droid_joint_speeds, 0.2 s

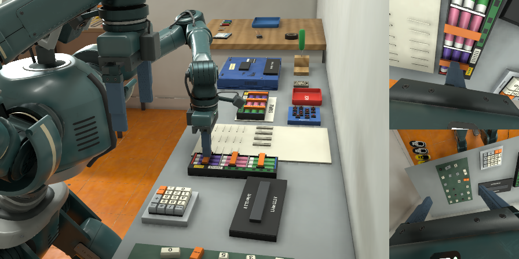R joints 160 52 -117 102 -44 112 -131, 317 -265 328, 0 0 -100, 0 100 0, 110. L joints 116 50 -112 131 -79 79 77, 335 174 44, 1 0 -100, 1 -100 0, 0. Torso joints 265. Base. Camera 564 -907 577, -21 90 -39, 98 22 -4

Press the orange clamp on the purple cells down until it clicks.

[0.00, -0.01, 0.00, -0.01, 0.00, 0.00, 0.00, 0.00, -0.01, -0.01, -0.06, 0.00, -0.04, -0.05, 0.00, 1.00, -0.002, 0.000, 0.000, 0.00]
